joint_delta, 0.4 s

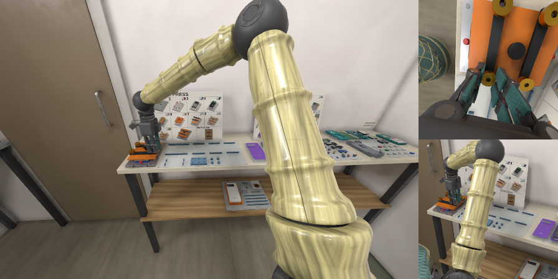R joints 145 18 26 95 -33 -62 159, 772 -162 64, 0 0 -100, 78 -62 0, 23. Torso joints 410. Base. Head -35 28. Camera 126 -52 434, 72 -50 -48, -57 -82 0

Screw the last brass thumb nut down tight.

R486526534497462479374515 T499 B500500500
